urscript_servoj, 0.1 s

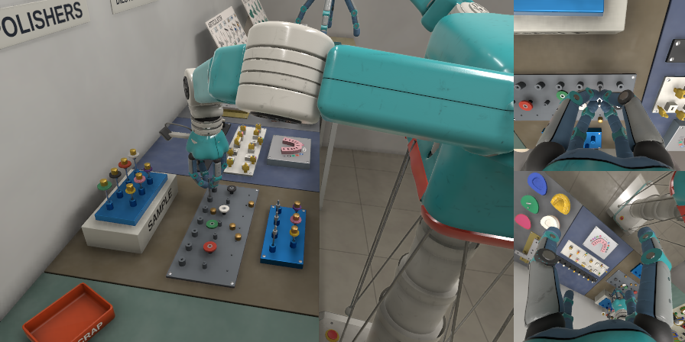R joints 113 73 -75 115 123 -97 -21, 355 -223 1182, 0 0 -100, 0 100 0, 126, tips 0 -73 123, 72 0 123, 0 72 123, -72 0 123. L joints 96 31 -101 72 -73 67 16, 535 110 910, 1 0 -100, 78 -63 1, 4, tips 0 9 123, 8 0 123, 0 -8 123, -9 0 123. Torso joints 454. Camera 293 676 1341, 20 -81 -55, -96 -26 4
servoj([1.9655, 1.2668, -1.3136, 2.0087, 2.1521, -1.6931, -0.3676]) # right
rq_move(0) # right
set_thumb([0.000, -0.073, 0.123]) # right
set_index([0.072, 0.000, 0.123]) # right
set_middle([0.000, 0.072, 0.123]) # right
set_ring([-0.072, 0.000, 0.123]) # right
servoj([1.6756, 0.5459, -1.7659, 1.2578, -1.2710, 1.1765, 0.2763]) # left
rq_move(247) # left
set_thumb([0.000, 0.009, 0.123]) # left
set_index([0.008, 0.000, 0.123]) # left
set_middle([0.000, -0.008, 0.123]) # left
set_ring([-0.009, 0.000, 0.123]) # left
set_torso([0.454])

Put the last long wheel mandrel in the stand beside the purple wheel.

servoj([1.6853, 0.5513, -1.7609, 1.2623, -1.2656, 1.1863, 0.2768]) # left
rq_move(255) # left
set_thumb([0.000, 0.002, 0.119]) # left
set_index([-0.002, 0.000, 0.118]) # left
set_middle([0.000, 0.001, 0.118]) # left
set_ring([0.002, 0.000, 0.117]) # left
